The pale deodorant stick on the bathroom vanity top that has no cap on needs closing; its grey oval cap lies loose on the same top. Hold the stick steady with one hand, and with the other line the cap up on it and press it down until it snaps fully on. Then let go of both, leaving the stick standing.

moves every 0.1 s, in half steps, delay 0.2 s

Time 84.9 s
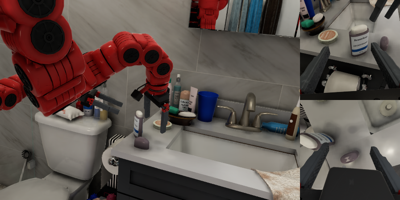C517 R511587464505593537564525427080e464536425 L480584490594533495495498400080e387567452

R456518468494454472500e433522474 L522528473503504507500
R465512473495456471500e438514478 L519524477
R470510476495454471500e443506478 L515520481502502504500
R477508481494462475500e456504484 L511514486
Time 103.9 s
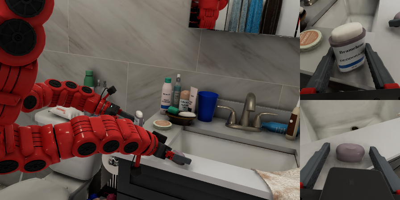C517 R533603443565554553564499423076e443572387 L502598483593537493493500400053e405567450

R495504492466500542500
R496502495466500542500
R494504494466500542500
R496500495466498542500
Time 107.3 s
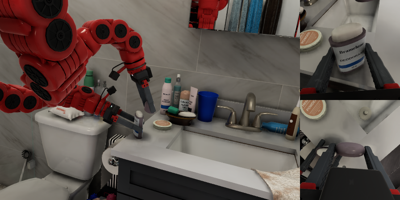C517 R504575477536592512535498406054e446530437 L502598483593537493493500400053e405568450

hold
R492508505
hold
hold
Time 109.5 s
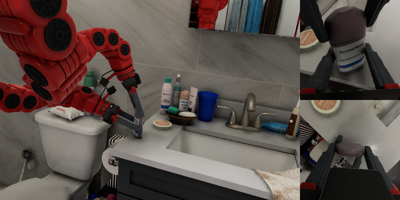C517 R498584484537592512531500405054e445535437 L502598483593537493493500400053e406567450

R501500498499500502500 L500500500500500500500
hold
hold
hold
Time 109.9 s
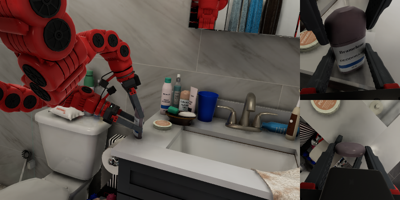C517 R498585484538592513531500405055e445536436 L502598483593537493493500400053e406567450

hold
hold
R499496497 L499498497
L498498499
R498498499
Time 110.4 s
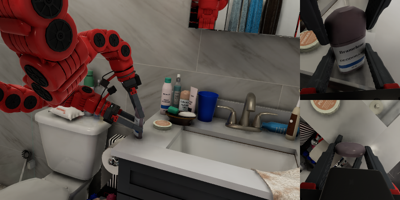C517 R499585484537592512531500405054e445535436 L502598483592538493493499400053e405567450

hold
R499498497 L499498497
hold
hold
hold
R499496497500500500526 L498496499500500500527
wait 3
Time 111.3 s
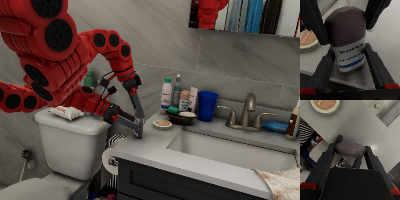C517 R499585484537592512531500405055e445535436 L502598483592538493493499400058e405567450

hold
R498498499
hold
R493484496 L484492499
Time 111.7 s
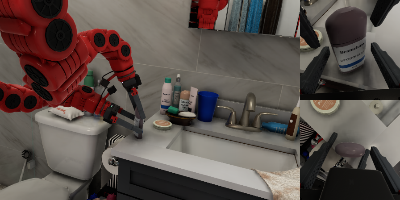C517 R499585484537592512531500405080e445535436 L502598483592538493493499400080e405567450

R487468494499500502500 L464486501
R479446492 L434472503
R473428490 L413456507
R469414490 L398438509
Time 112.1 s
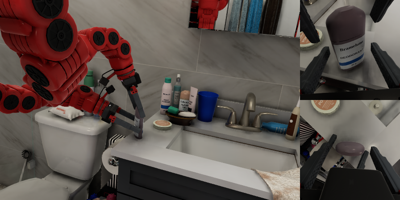C517 R497582483536592512531500405080e444533437 L498597483592538493493499400080e402568449

R469408490 L395426505
R471412489 L407422505
R478422491500500500500 L424428504
R485446493 L450448501
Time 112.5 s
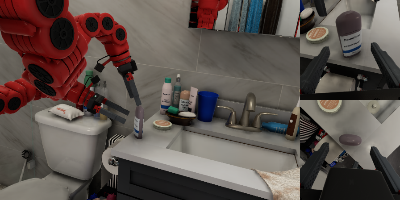C517 R493569482536592512531500405080e440526439 L483587485592538494494500400080e390568449

hold
R498486496
hold
hold
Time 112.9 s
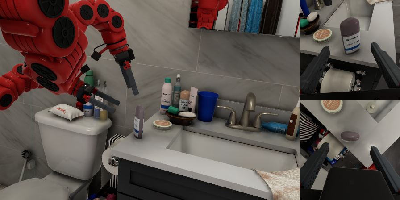C517 R491562481536592512531500405080e438521440 L477581485592538494493499400080e385567450

hold
hold
hold
L499498497
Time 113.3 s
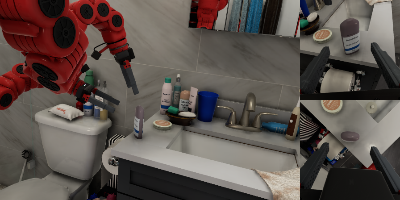C517 R491562481536592512531500405080e438521440 L477581485592538493493499400080e385567450

hold
hold
hold
hold
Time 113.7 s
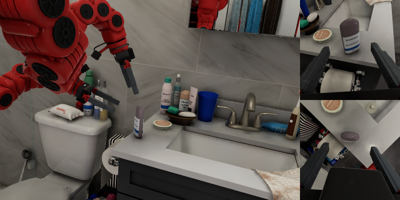C517 R491562481536592512531500405080e438521440 L476581485592538493493499400080e385567450

done
